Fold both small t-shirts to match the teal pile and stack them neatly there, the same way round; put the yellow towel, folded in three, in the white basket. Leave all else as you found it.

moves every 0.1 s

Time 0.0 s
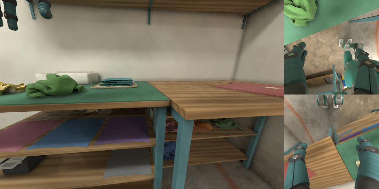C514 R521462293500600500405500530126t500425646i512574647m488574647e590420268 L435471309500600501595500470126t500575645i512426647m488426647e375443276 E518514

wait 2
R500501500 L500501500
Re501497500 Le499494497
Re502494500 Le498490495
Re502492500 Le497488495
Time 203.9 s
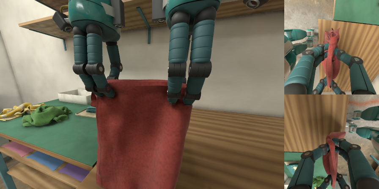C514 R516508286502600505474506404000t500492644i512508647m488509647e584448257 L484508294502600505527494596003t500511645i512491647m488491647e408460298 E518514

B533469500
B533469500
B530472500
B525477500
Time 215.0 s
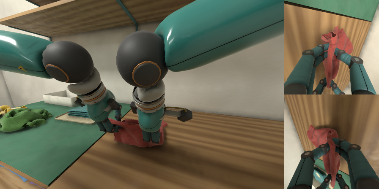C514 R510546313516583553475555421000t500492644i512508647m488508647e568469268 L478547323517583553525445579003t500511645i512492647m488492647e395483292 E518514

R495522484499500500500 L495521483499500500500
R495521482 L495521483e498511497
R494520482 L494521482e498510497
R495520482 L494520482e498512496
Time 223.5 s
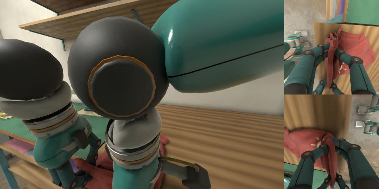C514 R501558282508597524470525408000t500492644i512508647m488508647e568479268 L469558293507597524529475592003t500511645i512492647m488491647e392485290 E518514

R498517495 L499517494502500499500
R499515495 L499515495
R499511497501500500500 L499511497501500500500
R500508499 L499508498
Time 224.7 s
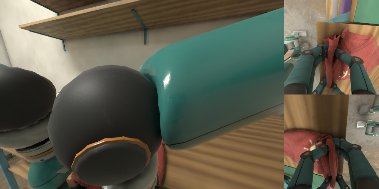C514 R501564280508596526471527408001t500491643i512509646m488510646e566484268 L468564291508596526529473592004t500512644i512490646m488490646e391491289 E518514

Rt500480503i500518500m500517501 Lt500516501i500483500m500483500
Rt500482502 Lt500516502m500486501
Rt500488500i500506500m500505500 Lt500507501i500495501m500494501
Ri500501500 Lt500501500m500499500
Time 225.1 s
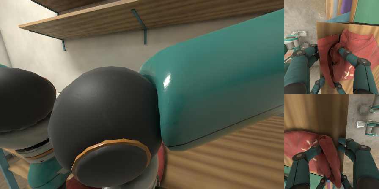C514 R501564280508596526471527408038t500471646i512526646m488525647e566484268 L468564290508596526529473592037t500528646i512474646m488474647e392491289 E518514

Rt500496500 Lm500501500
Rt500502500 Lt500494499i500503499m500504499
Rt500505500 Lt500491497i500506498m500507498
Rt500506500 Lt500492498
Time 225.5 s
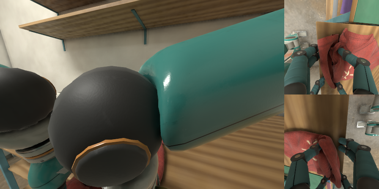C514 R501564280508596526471527408039t500470645i512526646m488525646e566484268 L468564290508596526529473592030t500523645i512477646m488477646e392491289 E518514

Lt500496499m500504499
Lt500500501i500501501m500501501
Lt500502501m500499501
Lt500502501i500499501
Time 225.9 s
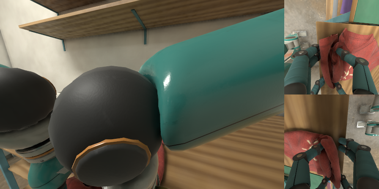C514 R501564280508596526471527408035t500474645i512526646m488525646e566484268 L468564290508596526529473592025t500521644i512479646m488480646e392491289 E518514

hold
Lt500501501
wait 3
R499498497 L499498497
R498495495499500500500 L498495495499500500500
R497492493498500501500 L497492493498500501500
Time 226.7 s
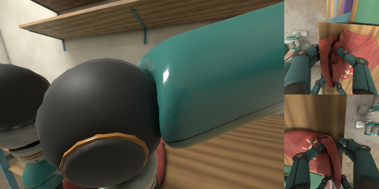C514 R500563279508596525471526408035t500474645i512526646m488525646e566483268 L468563289508596525529474592026t500522645i512479646m488480646e391491289 E518514

R498490492497500501500 L498490492497500501500
R499489494497500501500 L501489494497500501500t500501500e496516493
R499488496 L501488496498501501500e492543481
R499488497498500500500 L501489496498501501500e497566472
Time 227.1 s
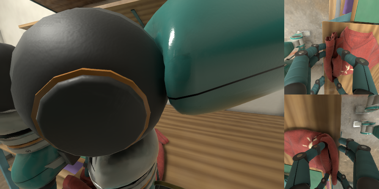C514 R499558276507597522470523407035t500474645i512526646m488525646e567481268 L468558286507597521530477593026t500523645i512479646m488480646e389498285 E517514

R499488497497500500500 L499488498498500501500t500504501i500496501m500495501e505575465
R499484498496500501500 L497485499497499501500e517572466
R500480498496501502500 L497481499497500502500t500503500e521546481
R501480499496503502500 L498480499497503502500i500498500e514511502
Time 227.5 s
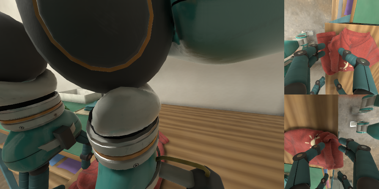C514 R499551275505599516469517406035t500474645i512526646m488525646e569477268 L467551286506598516531483594034t500526646i512476647m488475647e394524273 E518514

R503480501497505501500 L499480502497506502500e503484515
R505483502496507501500 L497482504496507502500e496473519
R507483503496508502500 L496482506496507502500e493469517
R511484502496508502500 L495483507496507502500e491468514
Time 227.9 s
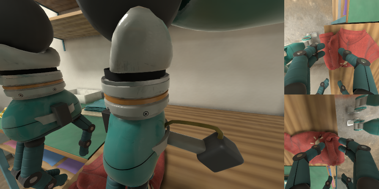C514 R501543276504599511459511409035t500474645i512526646m488525646e572474267 L465543287504599511541489591034t500526645i512475647m488475647e394515280 E518514

R513483503497508502500 L493483509497508502500e489466511
R515484503497508502500 L492484511496508502500e488466509
R517485504496508501500 L491484513496508501500e488467506
R520485506496508501500 L490485515496508501500e488467504
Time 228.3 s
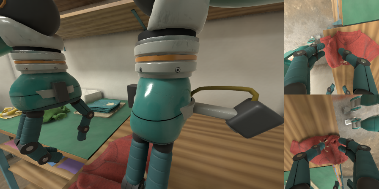C514 R508536277502600505449505414035t500474645i512526646m488525646e579470265 L461536292503600505552494585035t500526645i512475647m488475647e389501284 E518514

R521487507497508502500 L489487516497507502500e489469502
R520488506497507502500 L490488515497506502500e491472501
R518491505497505501500 L491490514498506501500e493475500
R514495504498504500500 L493494511498504501500e495482499
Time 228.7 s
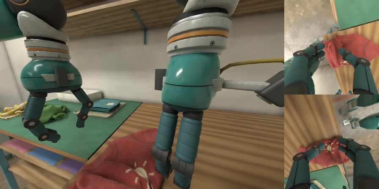C514 R516532279500600501441501419035t500474645i512526646m488525646e588468261 L457531298500600501559499580035t500526645i512475647m488475647e385488284 E518514

R510496504499503500500 L495496508499503501500e497487500
L498497505
R502501500 L499501501499500500500
R500499501500500500500
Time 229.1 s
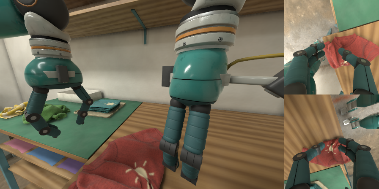C514 R518531280500600500439500421035t500474645i512526646m488525646e590468260 L456530300500600500561500579035t500526645i512475647m488475647e384485284 E518514

L500500500
hold
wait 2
L500501500
hold
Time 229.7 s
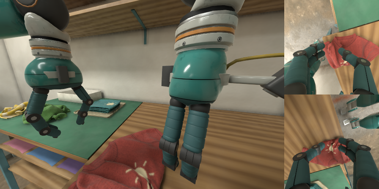C514 R518531280500600500439500421035t500474645i512526646m488525646e590467260 L456531300500600500561500580035t500526645i512475647m488475647e384485284 E518514

hold
hold
Le500494500
Le498485500
Le498479500
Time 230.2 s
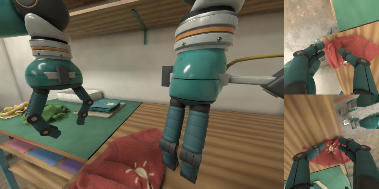C514 R518531280500600500439500421035t500474645i512526646m488525646e590467260 L456531300500600500561500580035t500526645i512475647m488475647e384482284 E518514

L500500500e498479500
Lt500499500i500501500m500501500e499479500
R500500500500501500500t500504500i500496500m500495500 L501500502500502500500t500498499i500502499m500502499e500484500
L502500505500504500500t500491497i500507498m500507498e503491502
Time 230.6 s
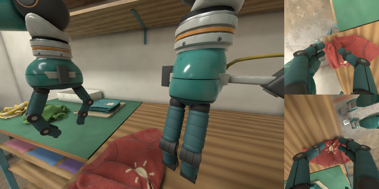C514 R518531280500600500439500421033t500474645i512525646m488524646e590468260 L457531300500600500562500579033t500526645i512475647m488475647e383474284 E518514

R498501501500502500500t500504500i500496500 L503500510500507500500t500497499i500503499m500503499e504497503
R497503501500503500500t500501500i500499500m500500501 L504502513500510500500t500492498i500507499m500507499
R496501502500504500500t500506498i500496499m500496499 L505501517500512499500t500500501i500500501m500500501
R495502502500505500500t500502500i500497500m500498500 L506503520500515500500t500494499i500505499m500505499
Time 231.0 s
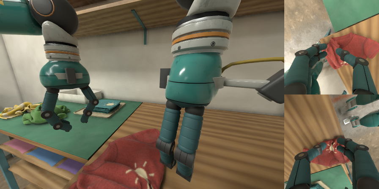C514 R517532281500600500436500423026t500478645i512521646m488521647e589468260 L458532305500600500572500570021t500519643i512481645m488481645e386475286 E518514

R494503503500505500500t500506498i500495499m500494498 L507503521500516500500t500505502i500497501m500497501
R494503503500505500500t500499501i500499501m500500501 L507503521500517500500
R493503503500505500500t500504499i500497499m500496499 L506503520500517500500t500505502
R492503503500505500500t500498502i500501501m500502501 L506503520500517500500
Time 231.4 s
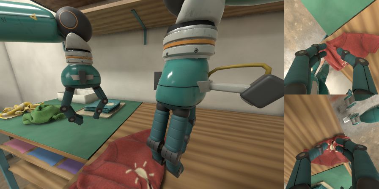C514 R515533282500600500430500429019t500482644i512518646m488518646e586469262 L461533314500600499587501550027t500522645i512479646m488479646e390477290 E518514

R492503504500505500500t500498501 L506504519501516500500
R492504504500505500500 L506504518501516499500
R491504503500505500500 L505503517500517499500
R490504504500505500500 L505503517500517500500
